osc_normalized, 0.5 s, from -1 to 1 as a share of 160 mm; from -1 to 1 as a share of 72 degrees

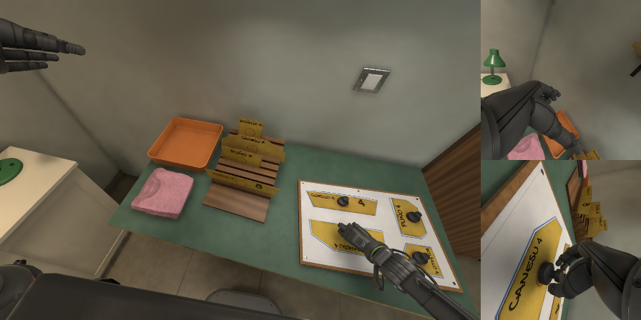R 402 -338 867, 57 -32 -76, 49 87 0, 32, tips 12 16 105, 19 61 105, 5 62 105, -9 34 53, -18 33 47. L 402 325 1435, 77 -45 -46, -45 -89 11, 81, tips 13 10 103, 18 -89 104, 3 -89 105, -11 -90 102, -24 -88 86. Base. Camera 126 11 1559, 61 9 -78, 15 -99 0

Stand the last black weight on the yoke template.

[-0.009, 0.005, 0.066, 0.000, 0.000, 0.000, 0.19, 0.000, 0.000, 0.000, 0.000, 0.000, 0.000, 0.000, 0.000, 0.000, 0.000, 0.000, 0.000, -0.001, -0.003, 0.009, 0.000, 0.000, 0.000, 0.000, 0.000, 0.000, -1.00, 0.000, 0.000, 0.000, 0.000, 0.000, 0.000, 0.000, 0.000, 0.000, 0.000, 0.000, 0.000, 0.000, 0.000, 0.000, 0.000, 0.000, 0.000]
